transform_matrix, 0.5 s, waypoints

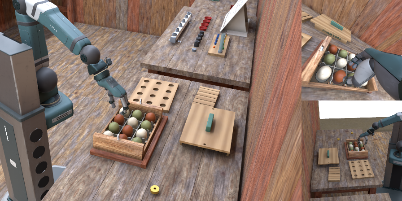R 121 -397 104, 9 -3 -100, -1 -100 2, 41, tips 15 19 124, 21 75 126, 4 75 126. Base. Camera -700 -1158 858, 68 50 -54, 62 -78 6
matrix: 0.996 -0.013 0.090 0.121 -0.010 -1.000 -0.025 -0.397 0.090 0.024 -0.996 0.104; gripper: 0.041; thumb: 0.015 0.019 0.124; index: 0.021 0.075 0.126; middle: 0.004 0.075 0.126
base: 0.000 0.000 0.000

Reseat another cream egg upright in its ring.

matrix: 0.987 0.065 -0.144 0.017 0.047 -0.991 -0.124 -0.437 -0.151 0.115 -0.982 0.095; index: 0.021 0.075 0.125
